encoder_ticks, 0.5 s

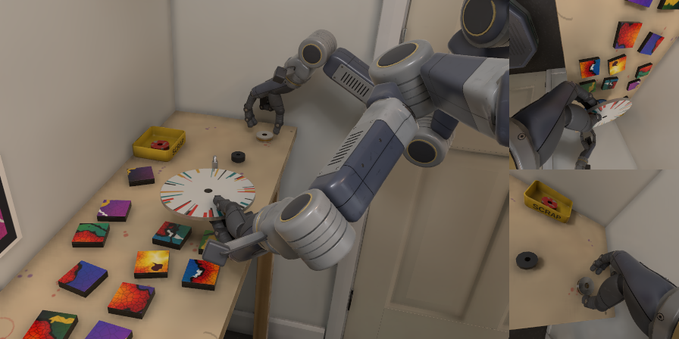R joints 56 23 -39 100 10 -81 10, 494 -384 38, 0 0 -100, 92 -39 0, 54, tips 15 12 124, 24 81 126, 7 82 126, -10 40 66, -21 39 60. L joints -57 74 120 115 -12 -99 60, 475 75 111, 66 -75 5, -4 4 100, 0, tips 15 -39 124, 24 -53 126, 6 -53 125, -10 -43 56, -22 -42 51. Torso joints 573. Camera 313 641 529, 16 -84 -51, -98 -21 4
2690,2314,1603,3181,2160,1131,2160,54,15,12,124,24,81,126,7,82,126,-10,40,66,-21,39,60,1398,2891,3411,3353,1908,918,2731,0,15,-39,124,24,-53,126,6,-53,125,-10,-43,56,-22,-42,51,573

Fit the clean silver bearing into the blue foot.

2698,2280,1601,3162,2144,1177,2145,41,15,19,124,24,73,126,7,73,126,-10,40,66,-21,39,60,1400,2891,3415,3352,1914,915,2729,0,24,-85,92,17,-27,111,4,-29,110,-11,-42,56,-22,-42,51,574
